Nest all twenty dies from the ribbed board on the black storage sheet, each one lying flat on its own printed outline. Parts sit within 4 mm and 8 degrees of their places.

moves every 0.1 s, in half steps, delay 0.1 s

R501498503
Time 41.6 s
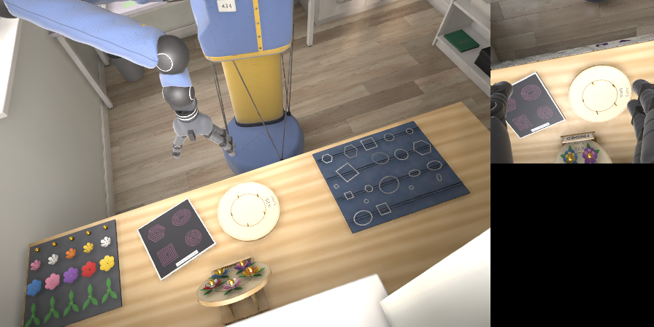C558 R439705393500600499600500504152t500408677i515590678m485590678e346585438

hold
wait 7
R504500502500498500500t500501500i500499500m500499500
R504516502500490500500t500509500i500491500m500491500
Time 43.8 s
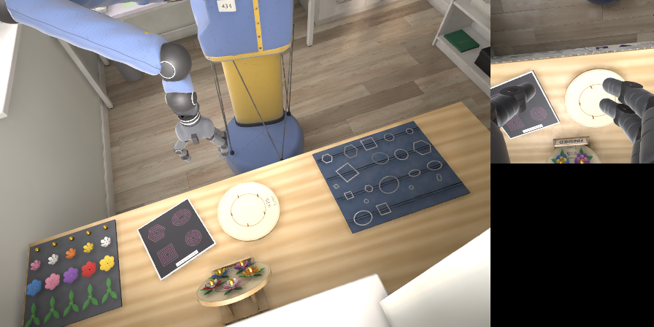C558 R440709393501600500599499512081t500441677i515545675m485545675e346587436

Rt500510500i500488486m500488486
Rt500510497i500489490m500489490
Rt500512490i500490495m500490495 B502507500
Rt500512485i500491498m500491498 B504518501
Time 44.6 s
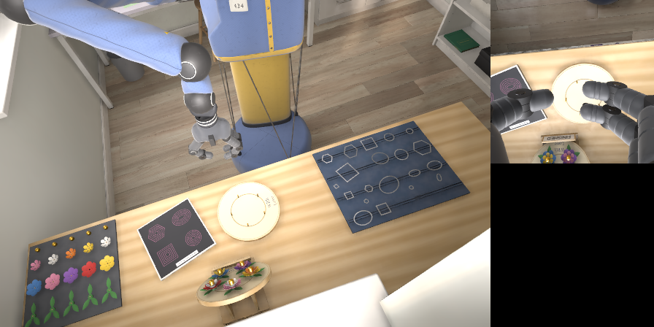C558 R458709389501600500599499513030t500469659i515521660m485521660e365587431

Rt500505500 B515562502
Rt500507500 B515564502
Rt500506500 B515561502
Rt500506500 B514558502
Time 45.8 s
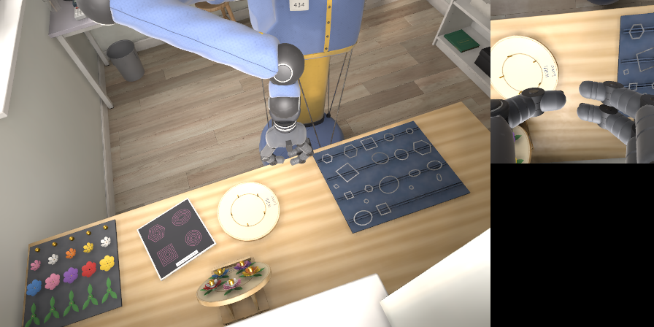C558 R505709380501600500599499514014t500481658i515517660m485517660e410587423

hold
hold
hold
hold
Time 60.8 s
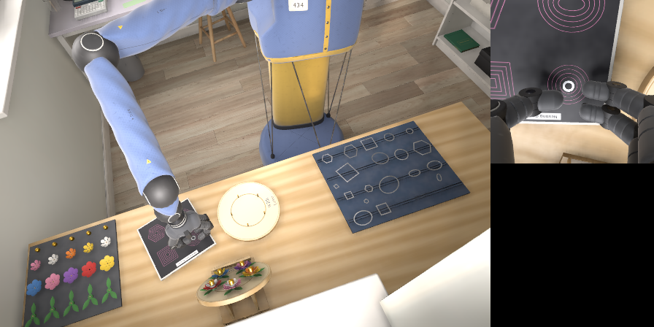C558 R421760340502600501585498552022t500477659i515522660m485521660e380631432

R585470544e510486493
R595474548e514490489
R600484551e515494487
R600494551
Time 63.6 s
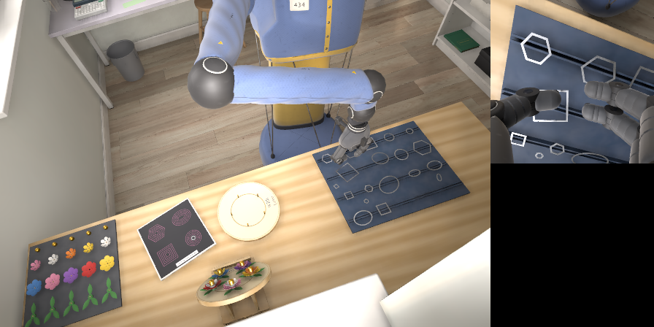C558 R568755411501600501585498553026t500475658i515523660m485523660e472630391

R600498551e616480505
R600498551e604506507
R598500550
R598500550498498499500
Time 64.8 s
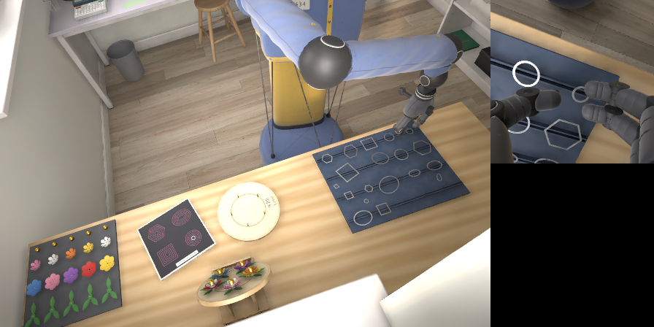C558 R625758438500600501584499554026t500475658i515523660m485523660e532633400

R505508504
hold
hold
R499498502
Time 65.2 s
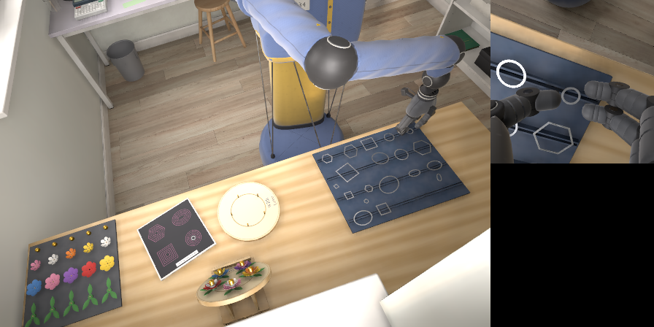C558 R626759439501600501584499554026t500475658i515523660m485523660e532634401

hold
R499500502
R497500501
hold
hold
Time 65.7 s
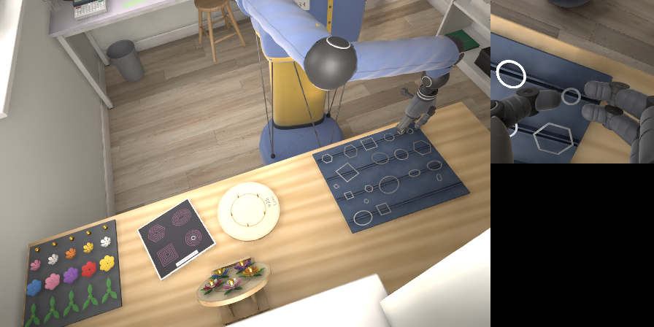C558 R626760439501600500584499554026t500475658i515523660m485523660e532634400

hold
R498506504
R500514504
R500514504
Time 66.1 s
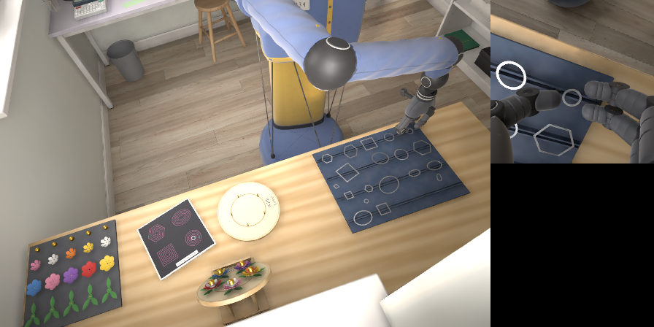C558 R626761439501600500584499554026t500475658i515523660m485523660e532635400

R499510502
hold
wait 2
Rt500505500i500496500m500496500
R499500502i500495500m500495500
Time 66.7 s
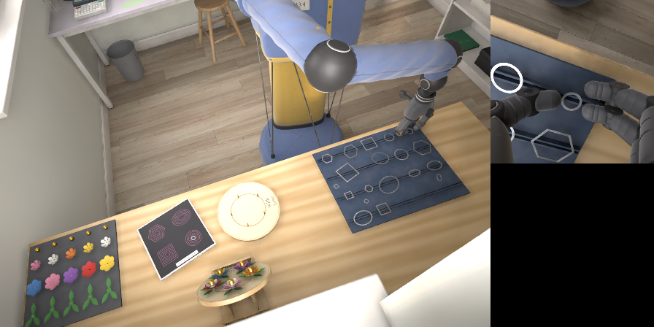C558 R626763439501600500584499554025t500476658i515523660m485523660e532636400

Rt500505500i500495500
Rt500499500i500499500m500499500
Rt500500499
R501502503t500501499i500500499m500498499
hold
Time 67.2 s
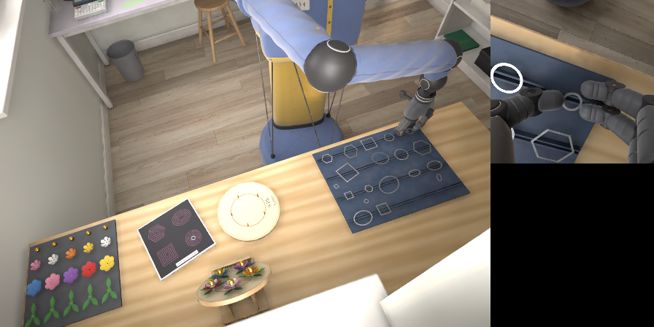C558 R626763439501600500584499554018t500479658i515519660m485520659e532636400

R499500502m500499500
R499498502
R499490502
R499484502
R499486502
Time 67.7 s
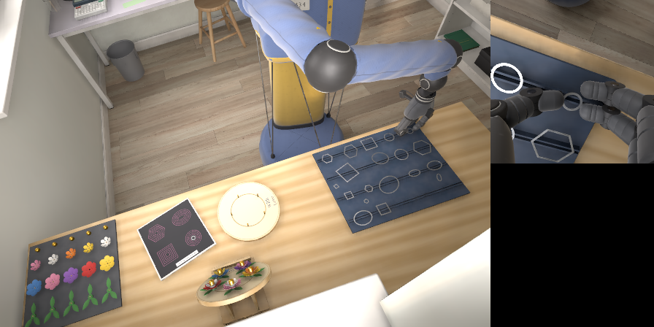C558 R626762439501600500584499554018t500479658i515519659m485520660e532636400

hold
hold
Rt500501500
R499496502m500498499
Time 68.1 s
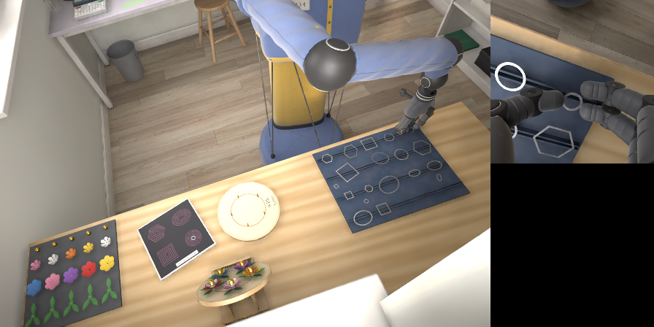C558 R626761439501600500584499554018t500479658i515519659m485520660e532635400

R494486499
R482478492
R456476481
R429478469e427476477
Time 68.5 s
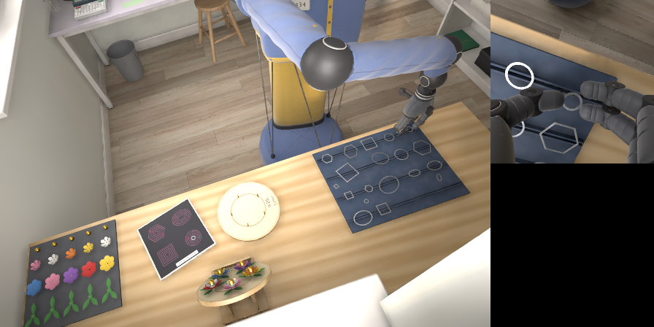C558 R621758437501600500584499554018t500479658i515519659m485520660e527633399

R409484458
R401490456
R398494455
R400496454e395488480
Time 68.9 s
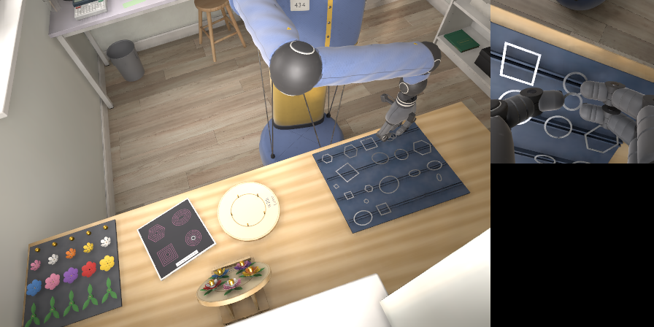C558 R601755428502600500584498554018t500479658i515519659m485520660e505629393

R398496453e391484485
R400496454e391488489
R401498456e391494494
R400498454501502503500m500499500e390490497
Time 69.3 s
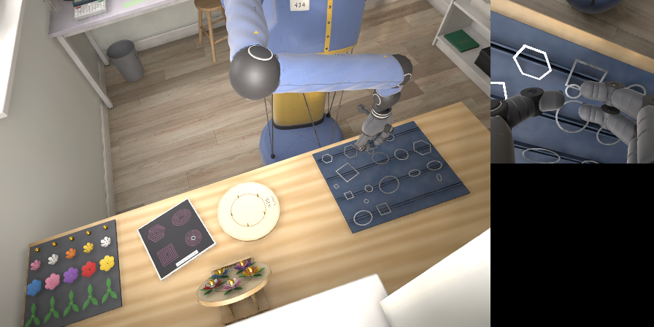C558 R579755418502600500584498554016t500480658i515519659m485519659e482626391

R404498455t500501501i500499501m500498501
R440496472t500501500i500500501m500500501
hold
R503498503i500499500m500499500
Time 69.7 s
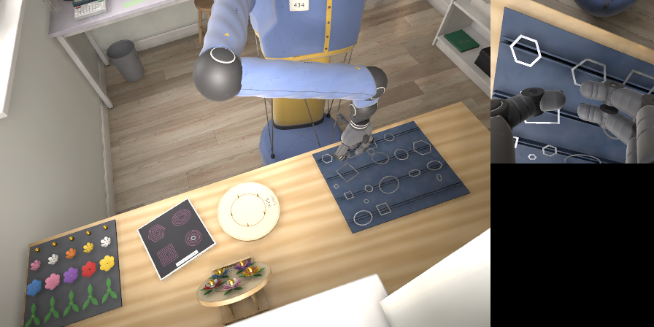C558 R565755411501600501584498553015t500481658i515518660m485518660e468625392

R504498502500500500500t500501500m500499500
hold
Rt500496500i500504500m500504500
Rt500494500i500506500m500506500
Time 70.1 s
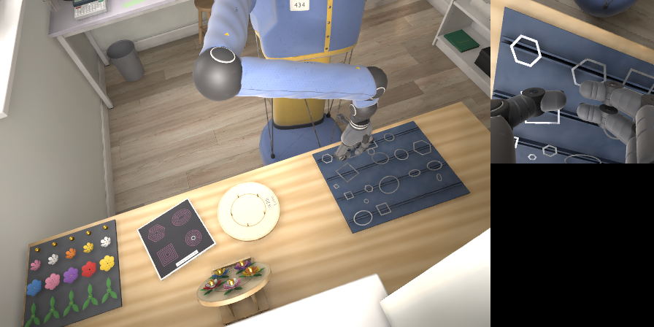C558 R565755411502600501585498553014t500481658i515518660m485517660e467625392

R501496503
hold
hold
hold
hold
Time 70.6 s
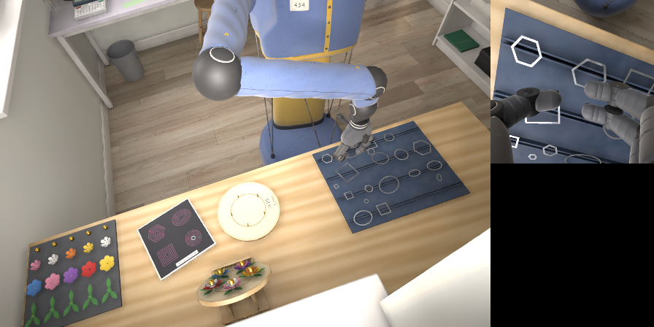C558 R565754411502600501585498553025t500475658i515523660m485523660e467625392

hold
R502496501
R502494501
R501494503
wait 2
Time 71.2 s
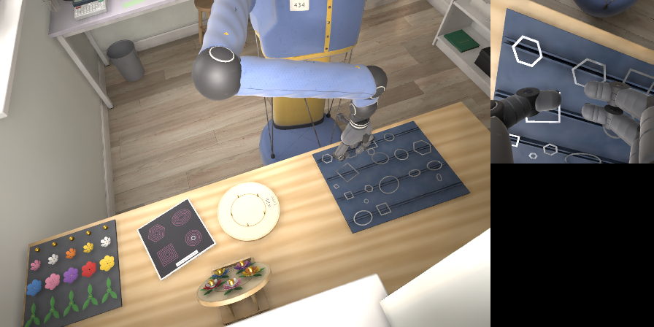C558 R565754411502600501585498553025t500475658i515523660m485523660e467625392

hold
hold
R504496502
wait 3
R508498506
R516500507
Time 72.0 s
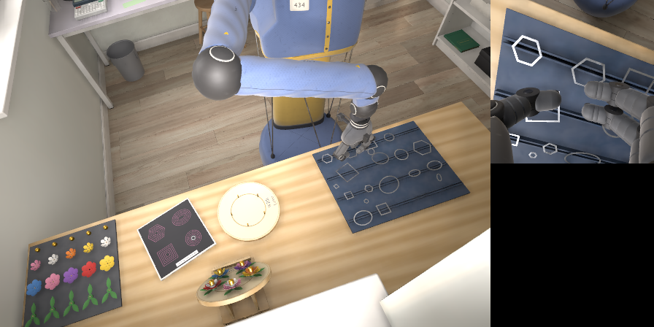C558 R565754411502600501585498553025t500475658i515523660m485523660e468624392

R530500511507500503500
R541498516515498505500
R553498519525498507500
R559500520531498509500
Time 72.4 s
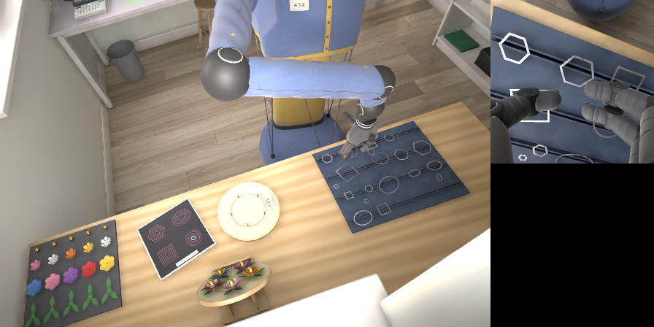C558 R572754414499600509584496554025t500475658i515523660m485523660e476627391

R556504516535496511500e569524498
R548506515535496511500
R538508512529498508500e560520502
R528512510521498507500e549510502
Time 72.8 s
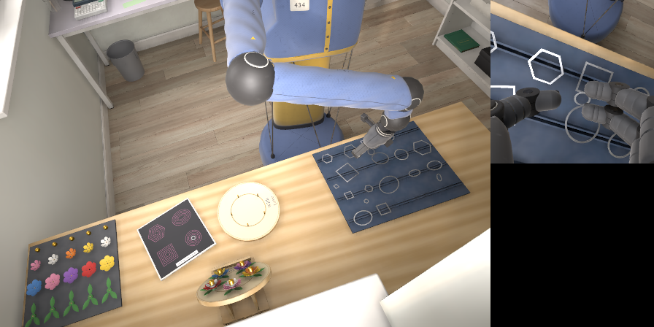C558 R583755418492594533583489554025t500475658i515523660m485523660e490632391

R515510506e533494504
R507508505e516486503
Re506496501
R502500501
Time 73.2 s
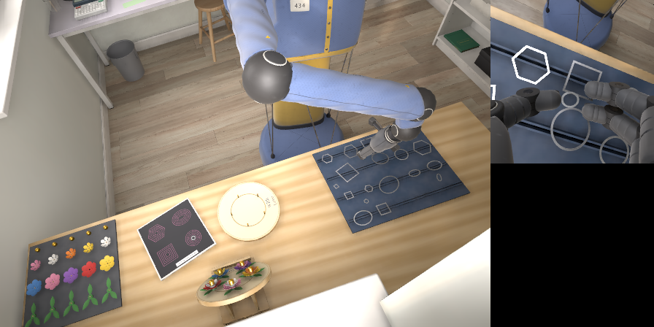C558 R585757419489592539583487554025t500475658i515523660m485523660e495631392

hold
hold
R501508503502502501500
R503516503502504501500
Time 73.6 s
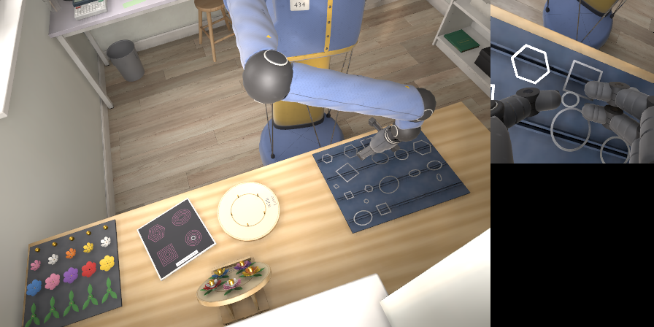C558 R585758418489592539583487554025t500475658i515523660m485523660e495631391

R503520503
R503518503499504502500e506514501
R503514503e506510501
R503508503e506510501
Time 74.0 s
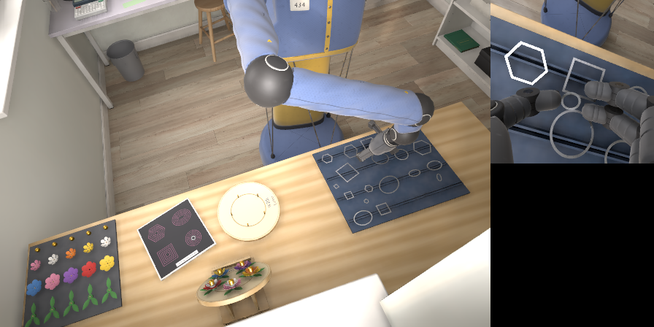C558 R586762419490591540585487551025t500475658i515523660m485523660e496635391

Re501502498
R501500503
hold
hold
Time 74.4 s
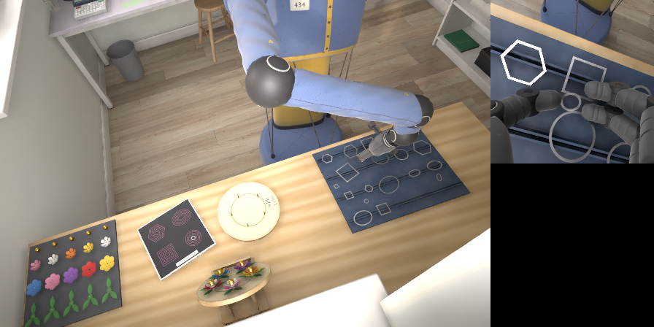C558 R586763419490591540585487551025t500475658i515523660m485523660e496635391

hold
R502496501
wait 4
R501500503
hold
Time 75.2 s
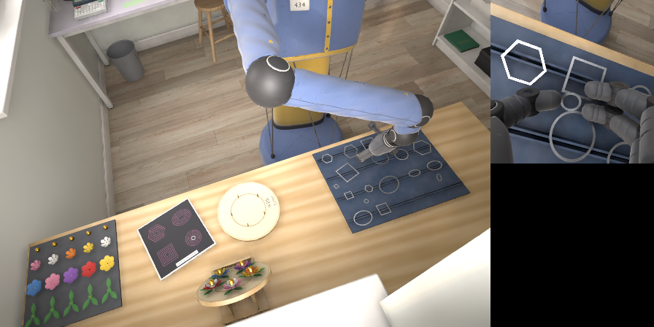C558 R586763419490591540585487551025t500475658i515523660m485523660e496635391

hold
hold
R502496501
hold
hold
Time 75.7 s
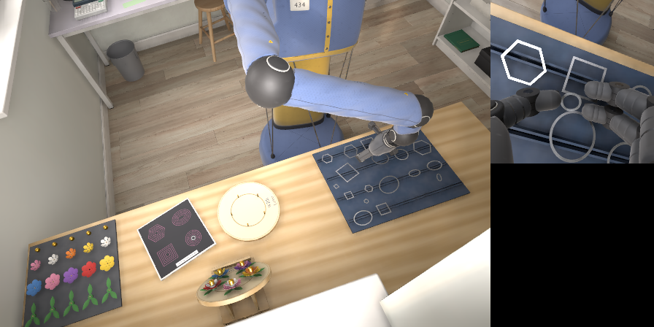C558 R586763419490591540585487551025t500475658i515523660m485523660e496635391

hold
Rt500506500i500495500m500495500
hold
R501500503i500495500m500495500
Rt500498500i500495500m500499500
Rt500499500i500500499m500498499
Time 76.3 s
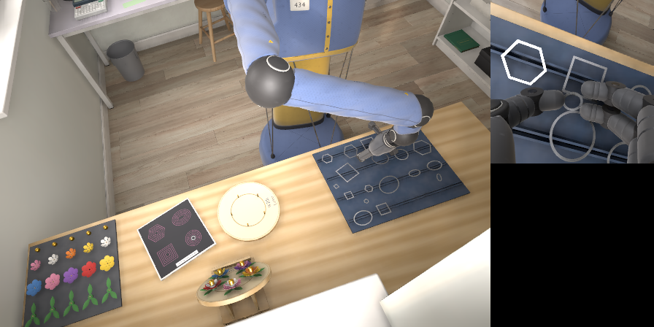C558 R586763419490591540585487551017t500480659i515518660m485521661e496635391

Rt500500499i500501500
Rt500502499i500501500m500498499
hold
Ri500499500
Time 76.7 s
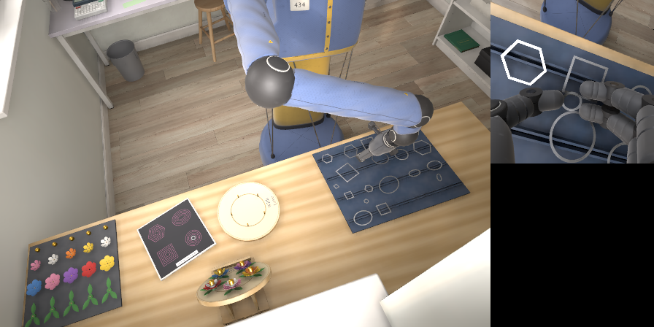C558 R586763419490591540585487551018t500479658i515518660m485520660e496635391

hold
R503494499m500497499
R503486497
R503480497
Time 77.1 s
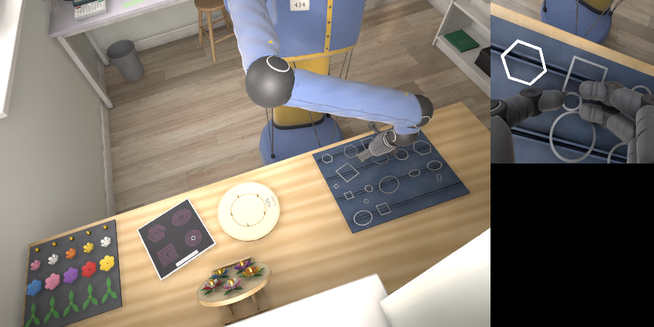C558 R586762419490591540585487551017t500479658i515517659m485520660e496634391

R501480498
R500486500
hold
R503498503502500501500
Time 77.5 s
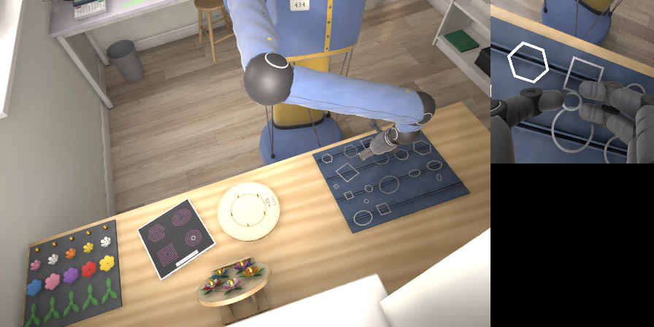C558 R586759418490591540585487551017t500479658i515517659m485520660e496632391

hold
hold
R493490497
R478482490
